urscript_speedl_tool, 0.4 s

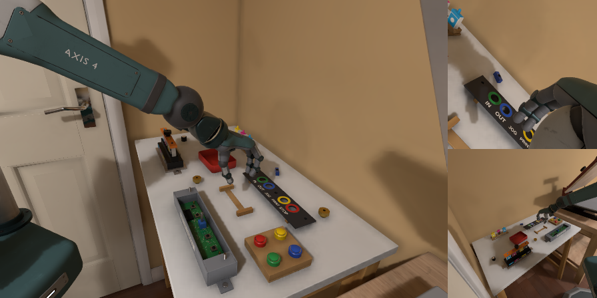R 41 314 518, 12 99 6, 86 -13 49, 42, tips 15 18 124, 24 75 125, 6 75 125. Base. Camera 1263, 0 43 90, 100 0 0

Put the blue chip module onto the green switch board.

speedl(in_tool([0.079, 0.217, 0.032, 0.09, 0.02, -0.12]), a=5)
rq_move(144)
set_thumb([0.000, 0.000, 0.000])
set_index([0.000, 0.000, 0.000])
set_middle([0.000, 0.000, 0.000])
set_base([0.000, 0.000, 0.000])
